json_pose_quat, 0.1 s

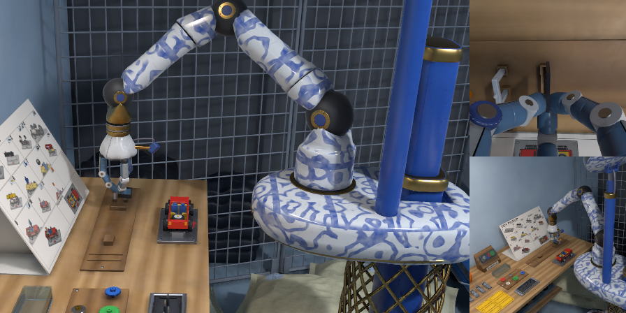R 569 -84 72, 2 0 -100, 47 88 1, 0, tips 0 -8 145, 6 4 146, -6 3 146. Base. Camera 317 1403 765, -3 -93 -37, -100 1 5
{"arm": {"position": [0.569, -0.084, 0.072], "rotation": [0.010, 0.245, 0.970, 0.001], "gripper": 0.000, "thumb": [0.000, -0.008, 0.145], "index": [0.006, 0.004, 0.146], "middle": [-0.006, 0.003, 0.146]}, "base": [0.000, 0.000, 0.000]}

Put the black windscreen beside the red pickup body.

{"arm": {"position": [0.515, -0.073, 0.102], "rotation": [0.032, 0.245, 0.969, 0.005], "thumb": [0.000, 0.000, 0.141], "index": [-0.005, -0.004, 0.138], "middle": [0.005, -0.003, 0.139]}}
